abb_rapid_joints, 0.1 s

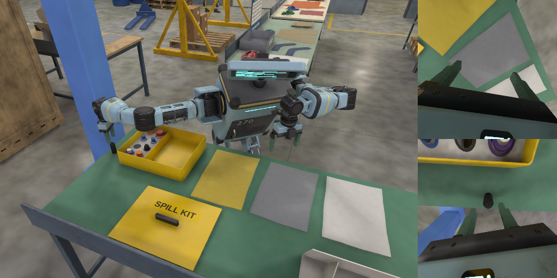R joints 137 69 80 76 82 85 148, -84 -769 106, -1 0 -100, 92 -40 -1, 49. L joints 138 12 -85 97 -71 97 -94, 432 -7 248, 0 0 -100, 0 100 0, 110. Torso joints 373. Base. Camera 1257 -598 996, -77 23 -59, 29 96 -1
T_ROB_R: MoveAbsJ [136.8,69.2,80.1,76.4,82.1,85.1,147.7], vmax, fine, tool0;
T_ROB_R: g_MoveTo 48.8;
T_ROB_L: MoveAbsJ [138.0,12.4,-84.9,96.7,-70.9,96.6,-93.7], vmax, fine, tool0;
T_ROB_L: g_MoveTo 110.0;
Set_torso [372.5];
Set_base [0.0,0.0,0.0];

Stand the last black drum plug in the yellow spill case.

T_ROB_R: MoveAbsJ [136.7,69.1,80.5,76.7,82.1,84.6,147.6], vmax, fine, tool0;
Set_base [-0.2,-0.1,0.0];
